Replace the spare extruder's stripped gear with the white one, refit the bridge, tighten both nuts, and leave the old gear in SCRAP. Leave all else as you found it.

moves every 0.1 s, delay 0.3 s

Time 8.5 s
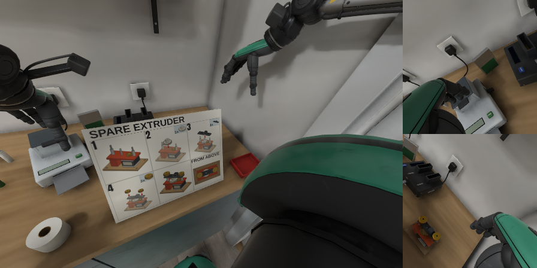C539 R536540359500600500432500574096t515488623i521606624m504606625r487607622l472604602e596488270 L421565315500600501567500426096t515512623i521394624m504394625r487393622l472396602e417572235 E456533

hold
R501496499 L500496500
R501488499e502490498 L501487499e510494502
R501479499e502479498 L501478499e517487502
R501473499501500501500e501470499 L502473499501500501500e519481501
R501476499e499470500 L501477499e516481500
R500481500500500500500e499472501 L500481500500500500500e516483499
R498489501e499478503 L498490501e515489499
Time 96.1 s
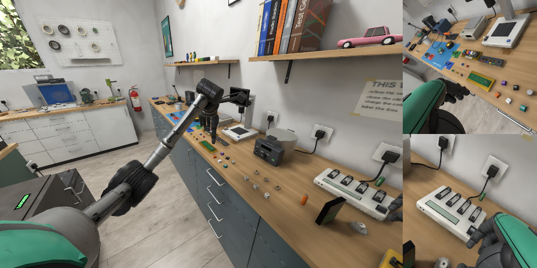C526 R625603306483597519576501565014t515526625i515568625m507543574r490540566l479539559e618572197 L511569377500600500500500400096t515512623i521394624m504394625r487393622l472396602e453573317 E525522

R500509500
hold
R500500499
hold
R500501500
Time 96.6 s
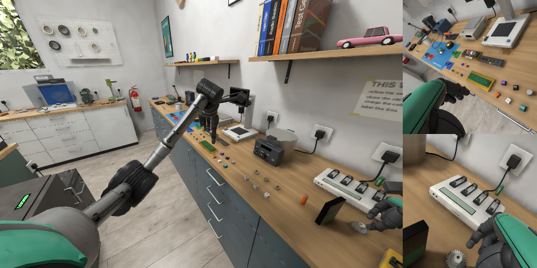C526 R624614308482597518571501570014t515526625i515568625m507543574r490540566l479539559e617575197 L511569377500600500500500400096t515512623i521394624m504394625r487393622l472396602e453573317 E525522

R498505503
R496510506
R496512505
R497512503
R499512500
R500510500
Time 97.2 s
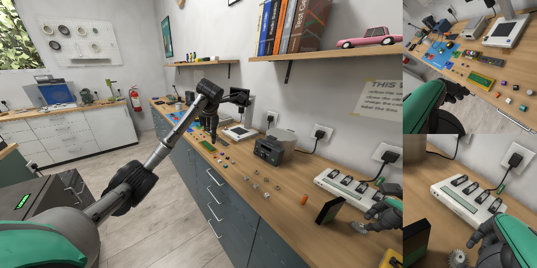C526 R623616309482597518571501570014t515526625i515568625m507543574r490540566l479539559e616576198 L511569377500600500500500400096t515512623i521394624m504394625r487393622l472396602e453573317 E525522

R500506500
hold
hold
hold
Rt500505500i501495500
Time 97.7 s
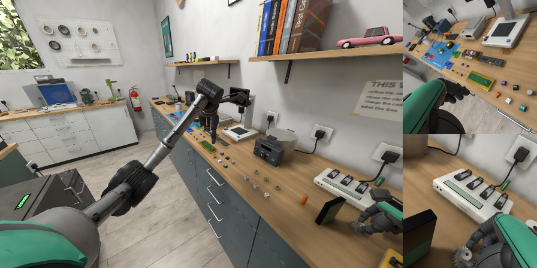C526 R623622310482597518571501570014t515526625i515568625m507543574r490540566l479539559e615578198 L511569377500600500500500400096t515512623i521394624m504394625r487393622l472396602e453573317 E525522

hold
Rt499505500i500495500
Rt499505500i500495500
Rt499505500i500495500
Rt500505500i500497500
Rt501504499i501496499
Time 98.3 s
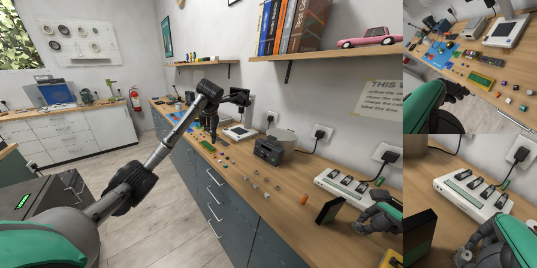C526 R623622310482597518571501570007t515531625i515563625m507543574r490540566l479539559e615578198 L511569377500600500500500400096t515512623i521394624m504394625r487393622l472396602e453573317 E525522

Rt501508497i501492497m500500498r500501498l500501498
Rt501511496i502488496m500500497r500500497l501500497
Rl501501497
R500496500t501512496i502488496m500500497r500500497l501501497
R500489500m500500497r500500497
